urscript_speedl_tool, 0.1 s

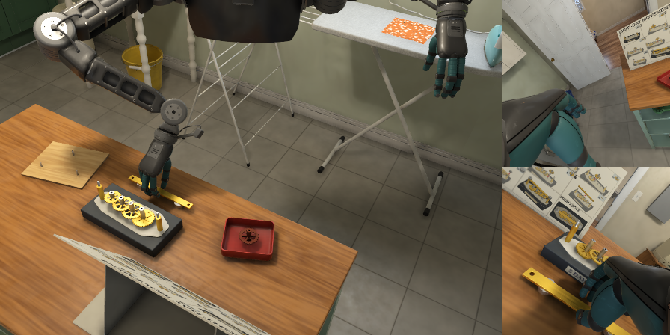R -230 876 847, -3 100 -5, -50 -6 -86, 20, tips 15 30 123, 23 65 125, 6 66 125, -10 40 65. L 452 528 895, 0 100 0, 3 0 100, 96, tips 15 12 123, 21 -106 124, 4 -106 125, -13 -107 122. Base. Camera 906, 2 68 73, 100 -3 0

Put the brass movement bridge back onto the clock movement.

speedl(in_tool([-0.012, 0.000, 0.010, 0.00, 0.00, 0.00]), a=5) # right
rq_move(186) # right
set_thumb([0.000, 0.000, 0.000]) # right
set_index([0.000, 0.000, 0.000]) # right
set_middle([0.000, 0.000, 0.000]) # right
set_ring([0.000, 0.000, 0.000]) # right
speedl(in_tool([0.000, 0.000, 0.000, 0.00, 0.00, 0.00]), a=5) # left
rq_move(0) # left
set_thumb([0.000, 0.000, 0.000]) # left
set_index([0.000, 0.000, 0.000]) # left
set_middle([0.000, 0.000, 0.000]) # left
set_ring([0.000, 0.000, 0.000]) # left
set_base([0.000, 0.000, 0.00])
